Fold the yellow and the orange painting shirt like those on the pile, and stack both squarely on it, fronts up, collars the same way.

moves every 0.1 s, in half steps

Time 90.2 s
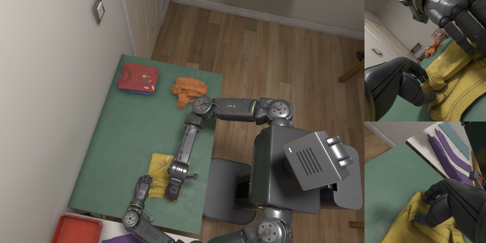C570 R509776259504599516475517405032t513517604i518562605m503561605r490560602l477561592e538722344 L476777267513586550478552417032t513483604i518438605m504439605r489439602l477439592e527733196

R498498486t500501500m500499500r500501500 L499498487494500503500i500501500
R496498484i500499500 L498498486493500501500t500499500l500499500
R498498483 L498498483493500501500
R498498480 L497498481493500501500t500497500m500501500r500503500l500503500
R498498477500500500500 L498498480494500503500t499500500m499500500r500500499l500499500
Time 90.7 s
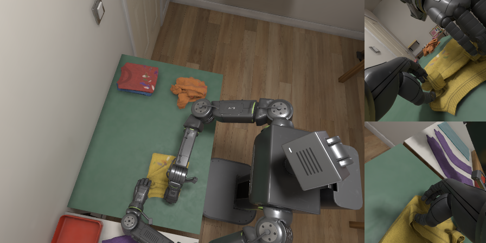C570 R508776255504599516475517405030t513517604i518561605m503561605r490561602l477563591e538722340 L475777263512588546477548415029t513481604i518439605m504440605r489440602l477439591e527732194

R495498474 L497496479494500503500r500499500l500499500
R495498474 L498496477493500501500t500501500
R495498474e493492471 L497496476493500501500r500499500
R495498477 L498498477491500502500
R497498479 L498498480491500502500
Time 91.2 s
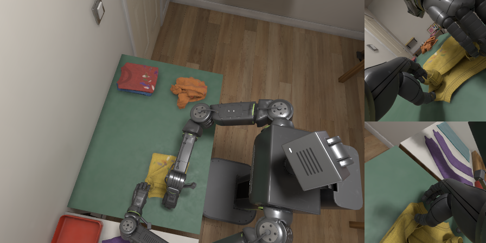C570 R506776250505599517475517405030t513518604i518561605m503561605r490561602l477563591e536721334 L474777258511590542477543413030t513482604i518439605m503439605r489439602l477437592e527730192

R498498483 L498498483491500502500
R499496487 L499496487491500502500
R500492494 L499492490490500504500
R506482500499502501500 L502484493487500504500
R511468503496504501500 L502472496484500504500
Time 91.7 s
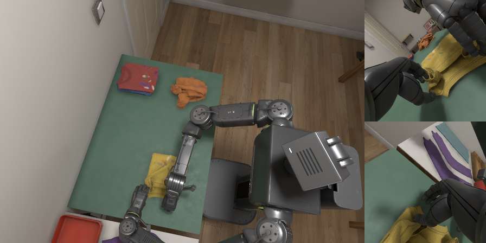C570 R506775247504599516474517405030t513518604i518561605m503561605r490561602l477563591e536721332 L474775255509593535476536410030t513482604i518439605m503439605r489439602l477437592e527728190

R515450508491506502500 L503456497483500505500e490468480
R519438512490506504500 L503444500483500505500e488462478
R521430514488506505500 L503438500483500505500
R521434514490508504500 L504440499484500504500
R517444509491506502500 L503450500489500502500
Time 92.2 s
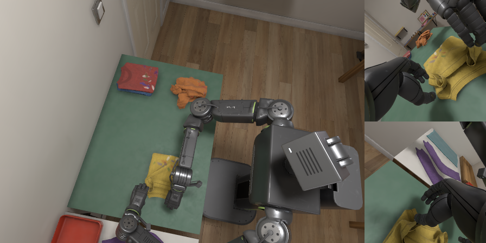C570 R510762249502600509469509405030t513518604i518561605m503560605r490561602l477563591e535718339 L473764254506597523475524406030t513482604i518439605m503439605r489439602l477437592e525721185

R514460506493504501500 L504464502491500502500
hold
R506490503 L503490500
hold
hold
hold
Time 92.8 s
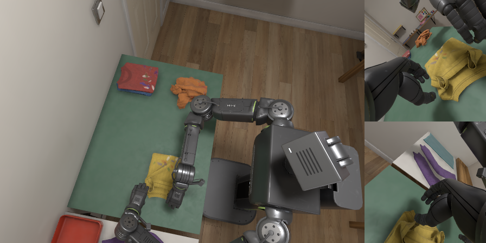C570 R511758250502600506468506406030t513518604i518561605m503560605r490561602l477563591e535717341 L474761254505598520475521405030t513482604i518439605m503439605r489439602l477437592e525718184

R504496513500502500500t500499500i500502500m500502500r500502500l500502500 L504498504t500502500i500498500m501498500r500498500l500498500
R506490524t500493500i500507500m500507500r500507500l500507500 L505496509t500508500i500493500m501492500r500492500l501495500
R511482547499504501500 L506496516497500500500i500493500l501495500
R515476567497508500500t500495500l500504500 L508494520496500501500l500496500
R519470589496510501500e526484587 L510492526493500501500l500496500
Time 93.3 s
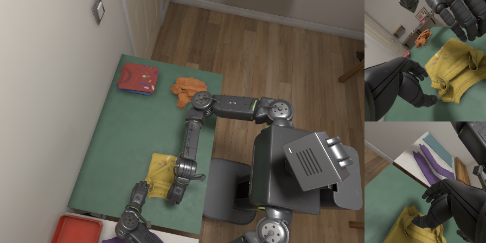C570 R512756256502600506466506406043t513512604i518567605m503567605r490567602l477569591e537716348 L474760256505598519475520405044t513489604i518432605m504432605r489431602l477432592e524718185

R521466603496512501500 L513490529494500503500
R525462616496512501500 L514490533493500501500l500498500
R526460623496514501500 L515492535493498501500
R527460627496514501500 L515492537491498502500
R527462627497516500500 L517492539493498504500
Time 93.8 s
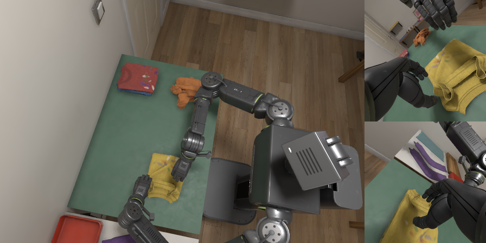C570 R516748279500600502457502410043t513511604i518567605m503567605r490568602l477570591e548712371 L476759262504599514475514404046t513490604i518432605m504431605r489431602l477429592e523718187

R526466620497516500500 L517492539494500503500
R525472610499516501500 L518494538494500503500e488490516
R520478601499516501500 L518498538496498501500e489494518
R517482596499516501500 L521502538496498501500
R511484595497518503500 L525508542496498501500
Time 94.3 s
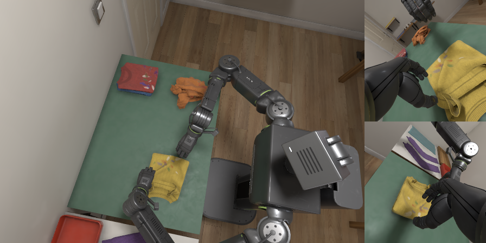C570 R521742303499600499446499416043t513511604i518567605m503567605r490568602l477569591e567707389 L480759270503600510476510403046t513490604i518432605m504431605r489431602l477429592e521716190

R510484597497520503500 L529512547496498501500
R507484599497524503500 L533516548494498503500
R506486601499524501500 L537520553494498503500
R503486601499526501500 L539522554496498501500
R500488600497526503500 L542524554496498501500
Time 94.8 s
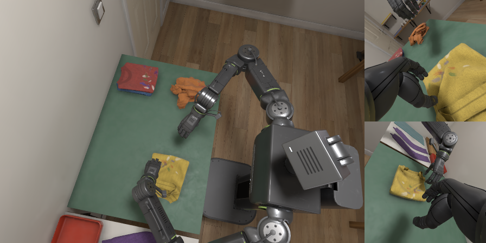C570 R522739324497600497433496426043t513511604i518567605m503567605r490568602l477570591e587701399 L486762281501600505477506403046t513490604i518432605m504431605r489431602l477429592e519719195

R497488598497526503500 L542526554496496501500
R494488595497526503500 L543528553496496501500
R495488589499524501500 L542528551e493510534
R495488583499524501500 L539526548496498501500
R494490576500522503500 L538524544
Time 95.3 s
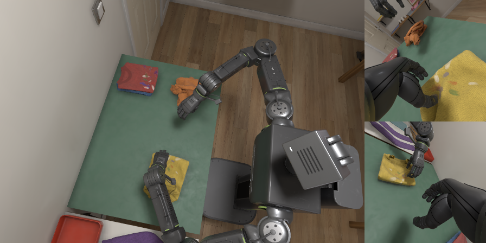C570 R521737344495600496421493439043t513511604i518567605m503567605r490568602l477570591e603695402 L495768292501600502480502402046t513490604i518432605m504431605r489431602l477429592e518721202

R496492569500520503500 L535522541
R496492558500518503500 L531520534499498501500
R497492547500516503500 L526518528
R496494534 L519512521499498501500
R498496521499508501500 L512508513
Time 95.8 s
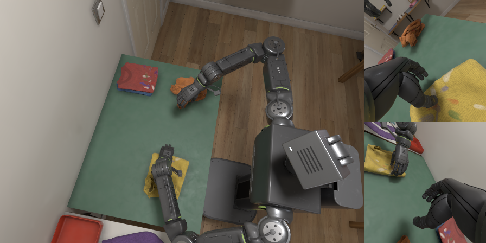C570 R520736356492600496414491450043t513511604i518567605m503567605r490568602l477570591e610692402 L501773300500600500481500402046t513490604i518432605m504431605r489431602l477429592e518724207

R500498511500504500500 L507504505
hold
hold
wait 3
R502498496
R502498493 L502500496
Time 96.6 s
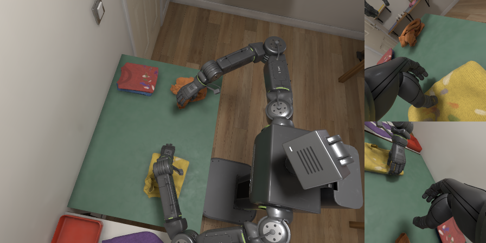C570 R519736358492600496413491452043t513511604i518567605m503567605r490568602l477569591e610691402 L502773301500600500481500402046t513490604i518432605m504431605r489431602l477429592e518724208

hold
hold
L500498497
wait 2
L501502499
L503506497497500500500
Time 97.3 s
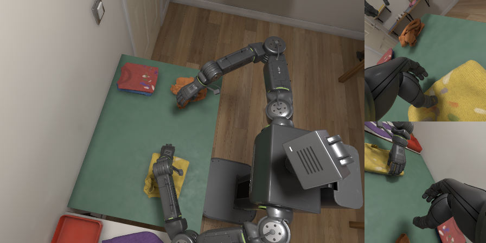C570 R519736357492600496413491452043t513511604i518567605m503567605r490568602l477570591e610692402 L501774300500600500481500402046t513490604i518432605m504431605r489431602l477429592e518724208

L506512497
L506518497496500501500
L506522497496500501500
L506524497494500503500
L506524497
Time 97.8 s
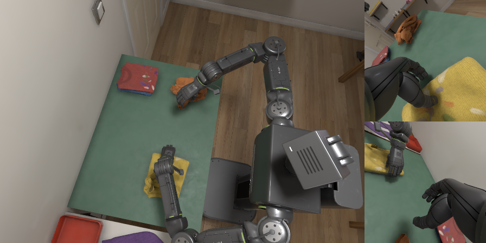C570 R519736357492600496413491452043t513511604i518567605m503567605r490568602l477570591e610692402 L502778300499600496481496402046t513490604i518432605m504431605r489431602l477429592e518725209

L503522497496500501500
L503520497
L500516497
L501514499
L501512499
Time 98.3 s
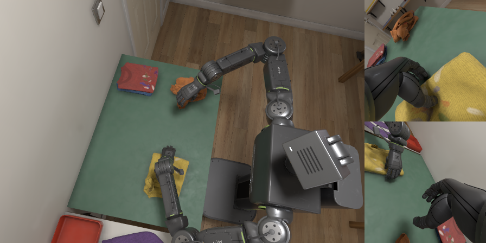C570 R519736357492600496413491452043t513511604i518567605m503567605r490568602l477570591e610692402 L502782300499600495481495402045t513490604i518432605m504431605r489431602l477429592e519727210

L501510499
L503508497
hold
Lt500500501
L500506497
Lt501500501
hold
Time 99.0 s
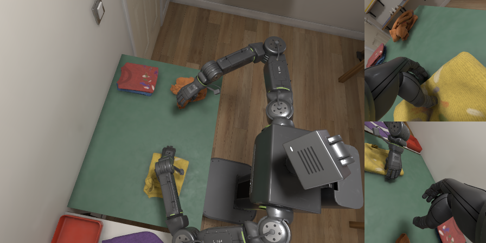C570 R519736358492600496413491452043t513511604i518567605m503567605r490568602l477570591e610692402 L502782300498600494481494402046t512490605i518432605m504431605r489431602l477429592e519727211

hold
L500506494t500495500i500505500m500505500r500505500l500505500
L500506492
L500506489i500505500m500505500r500505500l500505500
L500508489t500496500i500504500m500505500r500505500l500505500
L499508490t500496500i500504500m500505500r500505500l500505500
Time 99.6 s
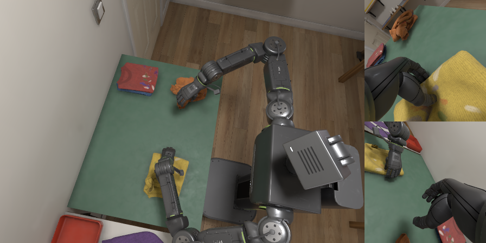C570 R519736357492600496413491452043t513511604i518567605m503567605r490568602l477570591e610692402 L502782299498600494481494402036t512486605i518438605m504437605r489437602l477435592e519727210

L499508490t500496500i500504500m500505500r500505500l500505500
L499508490t500496500i500504500m500505500r500505500l500505500
L500508489t500496500i500504500m500505500r500505500l500505500
L500508489t500496500i500504500m500505500r500505500l500505500
L499508487t500496500i500504500m500505500r500505500l500505500
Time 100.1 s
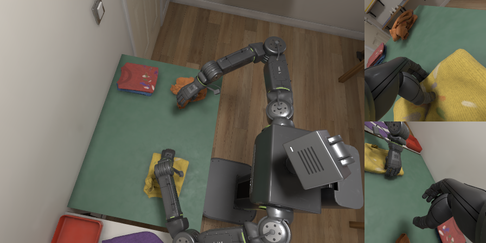C570 R519736357492600496413491452043t513511604i518567605m503567605r490568602l477570591e610692402 L502782298498600494481494402024t512481604i518444605m504445605r489445602l477443592e519727208

L500508489i500504500m500505500r500505500l500505500
L500508489t500497501i500504500m499505500r500505500l500505500
L500508489t500498501i500504500m499506500r500505500l500505500
L500508489t500497500i500505500m500506499r500505500l500505500
L499508487t500496500i500505500m500507499r500505500l500505500
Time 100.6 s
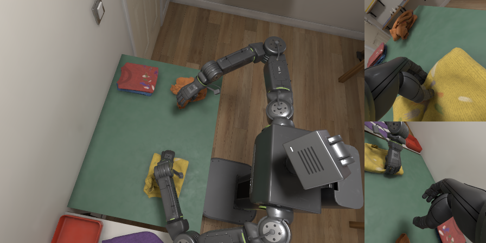C570 R519736358492600496413491452043t513511604i518567605m503567605r490568602l477570591e610692402 L502782296499600495481494402011t513475604i518449605m503452606r489452602l477451592e520727207

Li500505500m500506499r500505500l500505500
L499508490t500498501i500506500m500506500r500506500l500505500
Lt500497501i500506500m500506500r500506500l500505500
Lt500496500i500507499m501507499r500506500l500505500
Lt500495500i500508498
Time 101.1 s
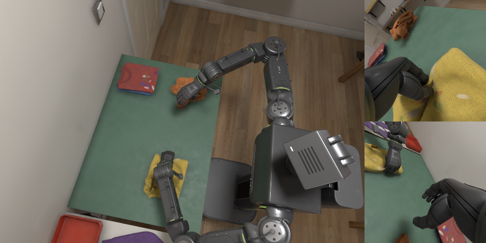C570 R519736358492600496413491452043t513511604i518567605m503567605r490568602l477570591e610692402 L501782295499600495481495402003t513472605i518454607m503458607r489460603l476458592e520727206

Lt500491497i499508497m501505497
Lt502477491i498515494m501509495
Lt504466482i497521490m501513493
Lt505463479i498523488m501514492
Lt505464480
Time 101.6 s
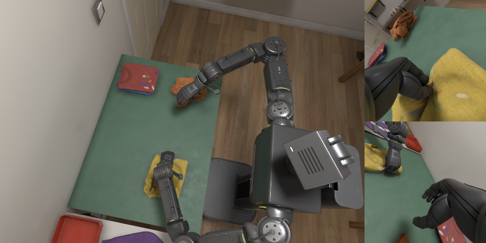C570 R519736357492600496413491452043t513511604i518567605m503567605r490568602l477570591e610692402 L501782295499600495481495402000t513470604i518456606m504459607r489462603l477460592e520727206

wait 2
L502506496
L502502496501500499500
L500496494
L502490493504500499500
L500482492504500499500
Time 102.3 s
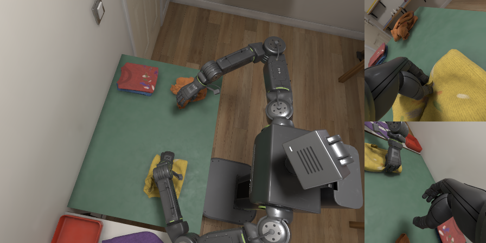C570 R519736358492600496413491452043t513511604i518567605m503567605r490568602l477570591e610692402 L501781295499600496481496402000t513470604i518456606m503459607r489462603l477460592e520726205

L502474493507500499500
L500470492
L500468492507500499500
L500464489507500499500
L499458484509500498500
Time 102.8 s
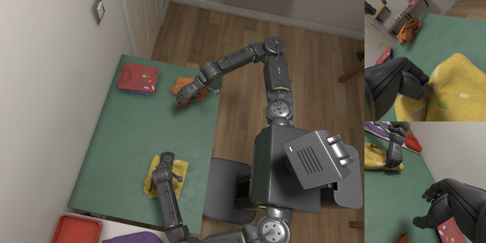C570 R519736358492600496413491452043t513511604i518567605m503567605r490568602l477570591e610692402 L501775293500600501481501402000t513470604i518456606m503458607r489462603l477460592e520725202

L497450479509500498500e498480472
L497444476511500498500e500478467
L496440471511500498500e502476463
L497440470513500496500
L497442470511500498500
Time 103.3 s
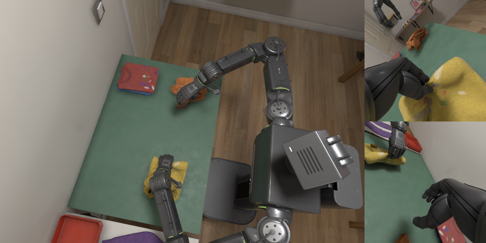C570 R519736357492600496413491452043t513511604i518567605m503567605r490568602l477570591e610692402 L500763288502600509481509402000t513469604i518456606m503458607r489462603l477460592e520721195

L497448473511500498500
L497458479
L498470483506500497500
L499482490
hold
